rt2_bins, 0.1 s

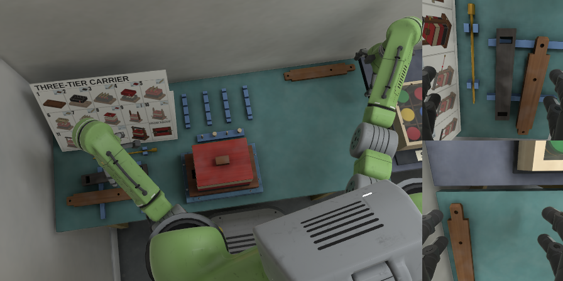R 549 -429 94, 0 0 -100, -100 -1 0, 115, tips 18 -65 147, 18 65 146, -18 65 146, -18 -66 146. L 381 400 120, 0 0 -100, -100 -1 0, 126, tips 18 74 147, 18 -74 147, -18 -74 147, -18 74 147. Base. Camera 94 152 1235, 26 -3 -96, -15 -99 -1

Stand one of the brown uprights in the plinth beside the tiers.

0 130 128 124 128 128 128 22 128 128 128 128 128 128 128 128 128 128 128 128 128 128 128 128 128 128 0 128 128 128 128 128 128 128 128 128 128 128 128 128 128 128
